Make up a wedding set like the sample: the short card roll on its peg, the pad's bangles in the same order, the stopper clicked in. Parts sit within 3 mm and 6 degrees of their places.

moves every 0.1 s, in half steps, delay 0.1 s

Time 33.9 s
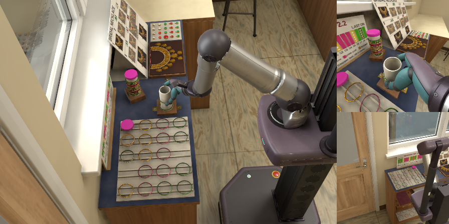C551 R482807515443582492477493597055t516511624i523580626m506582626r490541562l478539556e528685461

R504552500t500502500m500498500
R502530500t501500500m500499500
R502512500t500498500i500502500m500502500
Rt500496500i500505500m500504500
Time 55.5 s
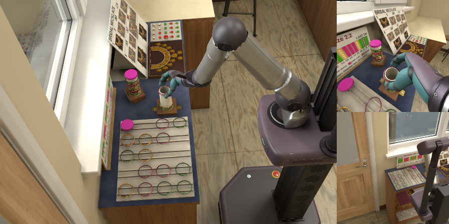C551 R483792515443582492477493597056t515509624i523579625m506581626r490540562l478540556e538674460

R502572502
R502578502
R502570500
R502558500t501502500
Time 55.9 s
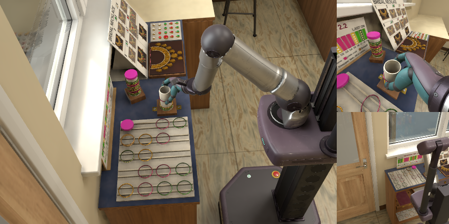C551 R482804515443582492477493597056t515509624i523579625m506581626r490540562l478540556e529684463

R504536500t500501500m500499500
R502518500t500499500i500501500m500501500
Rt499497500i500504500m500504500
Rt500496500m500504500
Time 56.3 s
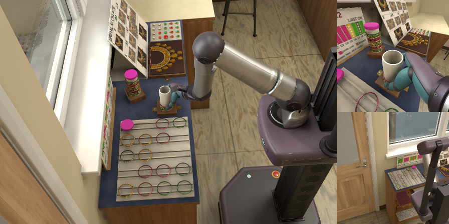C551 R482812515443582492477493597057t515509624i523580625m506581626r490540562l478540556e524691464

Rt500497500i500504500m500504500
Rt500501500i500503500r500500502l500500502
Ri500503500
R502494500t500499500i500504500m500503499
R502462500r500500502l500500501
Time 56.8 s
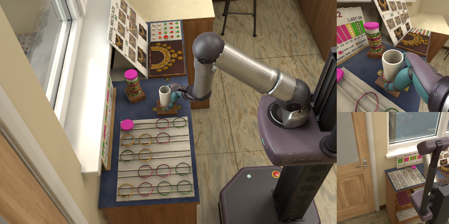C551 R482812515443582492477493597064t515507624i524585625m506586626r490540563l478540557e524691464

R502426500r500500502
R502388500500498500500m500501500l500500501
R504372496500496500500r500500501
R501366484500488500500
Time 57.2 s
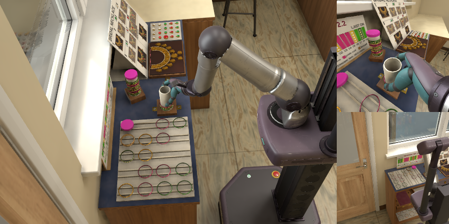C551 R482802515443582492477493597069t515505624i524588625m506589625r490540565l478540558e531682463

R500376466500478500500l501499501e615408479
R498416434500472500500
R499466404500470500500
R496522388500470500500
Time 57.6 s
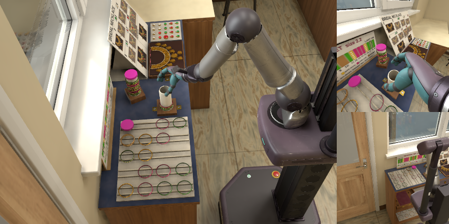C551 R482781510444582486467493594069t515505624i524588625m506589625r490540566l479539559e550666459

R496560388500470500500
R496586396500472500500
R497596404500472502500
R499602412500472502500
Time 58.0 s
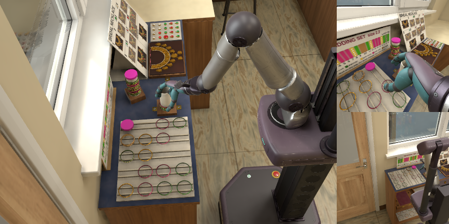C551 R482788490448582477451493587069t515505624i524588625m506589625r490540566l479539559e546668455

R499604420498472502500
R500594434498478500500
R499580450498486500500e435576486
R500550472
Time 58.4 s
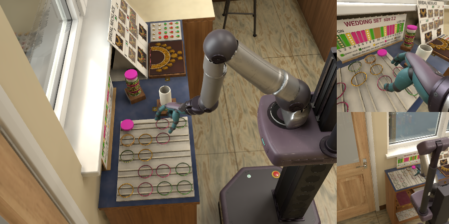C551 R481806476452582469438493578069t515505624i524588625m506589625r490540566l479539559e530682454

hold
hold
hold
R494510494
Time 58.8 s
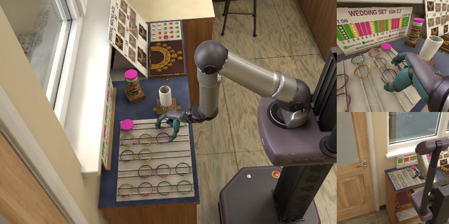C551 R481812472452582468436493576069t515505624i524588625m506589625r490540566l479539559e525688452

R485522489
R485532489
R492534494t500505500i500493500m500495500
R498526500
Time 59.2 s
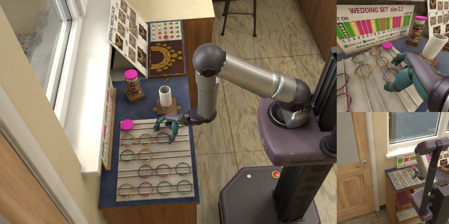C551 R479816470453582467436493576069t515505624i524588625m506589625r490540566l479539559e523691451

R500514502m500495500
R502506502t500504500i500498500m500495500
Rt500501500m500499500
Rt500503500i500498500m500499500r500500499l500500499
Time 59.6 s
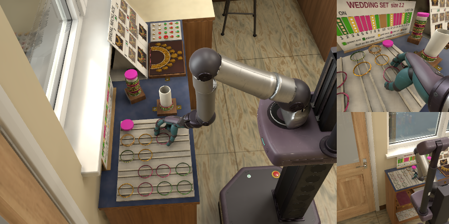C551 R479819470452582467436493576058t515509624i523581625m506583625r490540566l479539559e521695451

Rr500500497l500500498
Rt500504500i500498500m500498500l500500497
R502494502i500498500
R502472504t499503500m500497500r500501498
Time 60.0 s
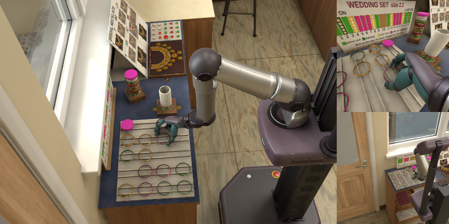C551 R479819470453582467436493576056t516511624i523579625m506583625r490540563l479539557e521695451

R502444508t499503500
R503414520500508500500l500501499
R506398538502518500500
R509396558500526500500
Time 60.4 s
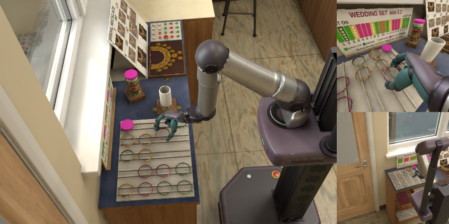C551 R479809472452582469438493578055t515511625i523578625m506583625r491541562l479540556e526687452

R510402572500530500500
R511412586500530500500
R511420594500530500500
R514430603500530500500e553460509
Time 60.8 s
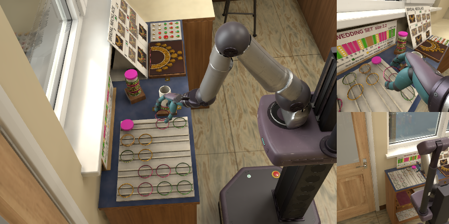C551 R480793485447582478452493587055t515511625i523578625m506583625r491541562l479540556e540673452

R514440609500530500500
R514458613500530500500
R512476609500528500500
R511506590500522500500
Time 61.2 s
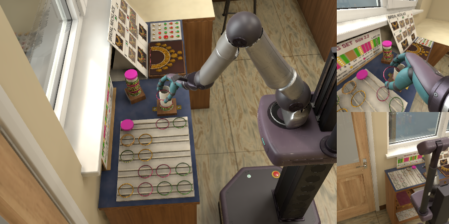C551 R482783504444582487468493595055t515511625i523578625m506583625r491541562l479540556e548667455

R507526562502516500500
R506528532
R503516514
hold
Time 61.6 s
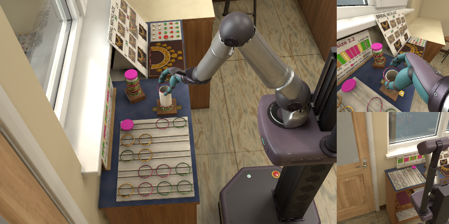C551 R482787514443582492477493597055t515511625i523578625m506583625r491541562l479540556e544670459

hold
hold
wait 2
R502514500
R502530498
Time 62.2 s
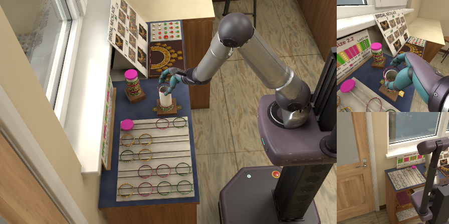C551 R483787515443582493477492597055t515511625i523578625m506583625r491541562l479540556e543670459

R502546500
R502556500
R502572500
R502584500
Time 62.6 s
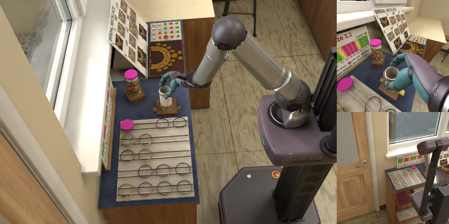C551 R483794515443582493477492597055t515511625i523578625m506583625r491541562l479540556e537675461

R502586500
R502574500t501503500i500499500
R502548500t500501500i500499500m500499500
Rt500499500i500501500m500501500
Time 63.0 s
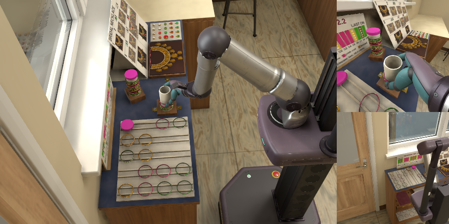C551 R482808514443582493477493597055t515511625i523578625m506583625r491541562l479540556e527687464

R502506500t500497500i500504500m500503500
Rt500496500i500505500m500504500e498504494
hold
Rt500499500i500505500m500501500r500500502l500500502
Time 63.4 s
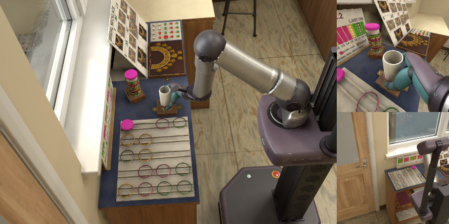C551 R483811515443582493477492597060t515508625i523581625m506586625r491541562l479540556e525689465

Rr500499503l500499503
R502492500t500498500i500505500m500502500
R502462500r499500502l500499502
R502424500r500500502
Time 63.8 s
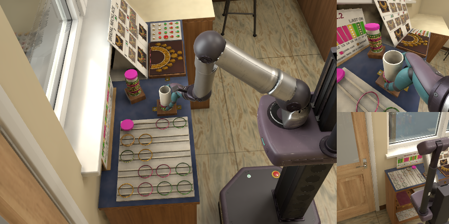C551 R483811514443582493477492597065t515507625i524586625m506587626r491540564l478539558e525689464

R502388500500498500500i500501500
R502372494500496500500r500500501
R497370474500490500500
R489380451500484500500
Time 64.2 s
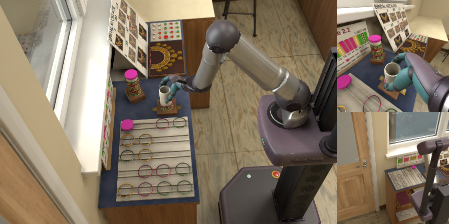C551 R482795514443582492476492597068t515505625i524588625m506589625r490540566l478539559e537676462

R481406419498480500500
R474434395498480500500
R471468377500480500500e534480432
R469494370500480500500e510496429
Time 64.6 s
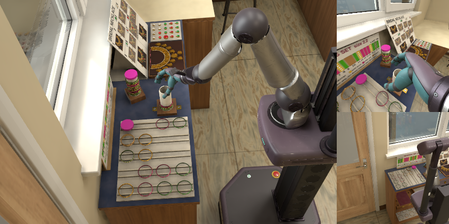C551 R480778502444582486467493594069t515505625i524588625m506589625r490540566l478539559e553664454

R468516368500478500500e490510432
R469530372500480500500e481518439
R471540375500480500500e471526442
R471548375500480502500e465532444
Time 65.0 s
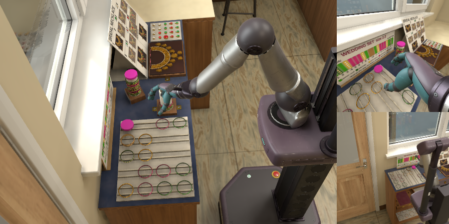C551 R474779480447582480455493589069t515505625i524588625m506589625r490540566l478539559e553664442

R471556377498480502500e459540444
R471562381498480500500e457548444
R474568387498480500500e453554445
R474574391500478500500
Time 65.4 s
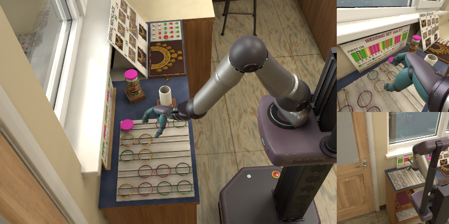C551 R469788458449582474445493583069t515505625i524588625m506589625r490540566l478539559e547671432

R476582397500478500500
R477588407500480500500
R484586429
R489576451
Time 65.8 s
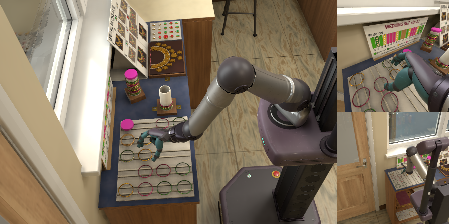C551 R465802439453582468435493576069t515505625i524588625m506589625r490540566l478539559e538682423

R497550476
R500524492
R502506502500498500500
hold
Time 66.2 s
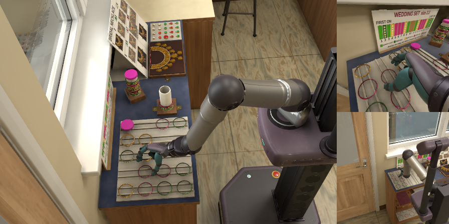C551 R463812433454582466433493574069t515505625i524588625m506589625r490540566l478539559e533691418

R502498502
R500500500
R492508494
R485520489
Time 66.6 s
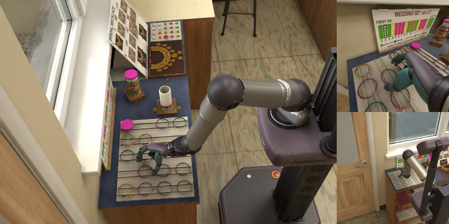C551 R463812433454582466433493574069t515505625i524588625m506589625r490540566l478539559e532691419

R485532489
R492536494t500504500i500494500m500495500
R498526500
R500514502t500504500i500494500m500495500
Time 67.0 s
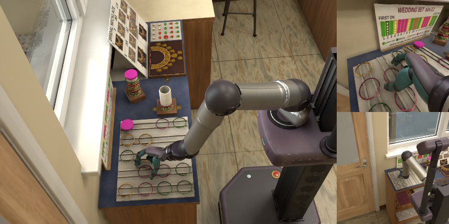C551 R461817431454582466433493574067t515506625i524587625m506588626r490540566l478539559e530695417

R502504502t500504500i500497500m500495500
Rt500504500
Rt499500500m500499500
Rt500503500i500499500m500499499r500500499l501500499
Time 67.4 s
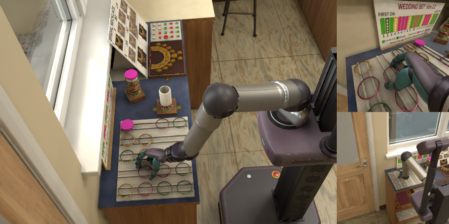C551 R460819431454582466433493574057t516510625i524581625m506583626r490540566l478539559e529697417

Rr500500497l501501498
R502494504i500498500m500498499
R507476518t499503500m500497500r500500497l500501498
R512454535500502502500
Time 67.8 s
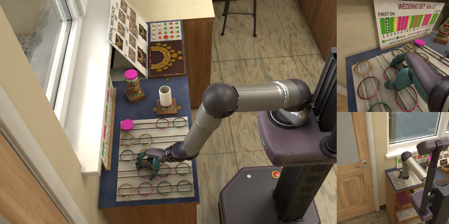C551 R461819431454582466433493574057t516510625i523580625m506583625r490540564l479540557e529697417

R520440567500508502500i500499500l500500499
R527436593498516500500t500503500e522442543
R532438614498522500500t500504500i500499500r500501499
R535438620498524500500
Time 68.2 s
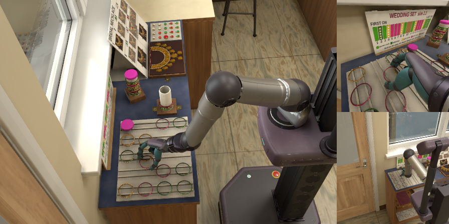C551 R463811440452582468436492576056t515510625i523579625m506583625r490540562l479540556e532689423

R537440622500524500500
R537442622500524500500
R537446622500522500500
R535446624500522500500
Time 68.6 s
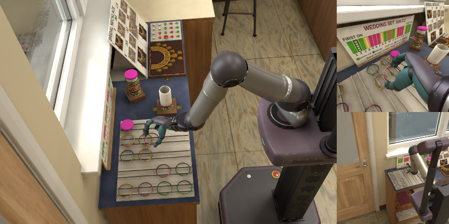C551 R469800461448582474447493585055t515510625i523578625m506583625r490541561l479540556e536680432

R535448624500524500500
R537450624500524500500
R537454624500524500500
R537458626500524500500
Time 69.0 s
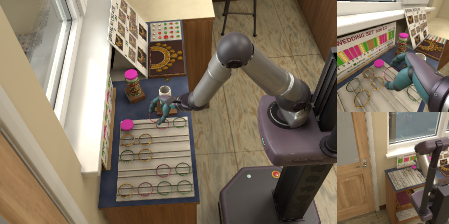C551 R474791482445582482460493591055t515510625i523578625m506583625r490541561l479540556e541672443

R537464628500524500500e519482547
R535474624500522500500
R532496604500516500500
R524514579500510500500
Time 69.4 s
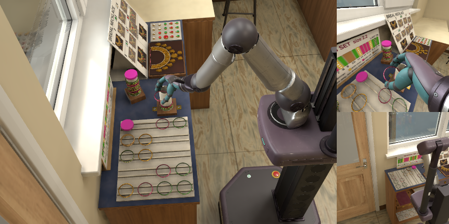C551 R480785504443582489472493596055t515510625i523578625m506583625r490541561l479540556e545669452

R515518545
hold
hold
R502500500
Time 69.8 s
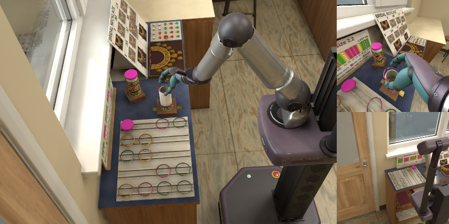C551 R483787515443582492477494597055t515510625i523578625m506583625r490541561l479540556e543670459

hold
R502502500
R502512500
R502528498
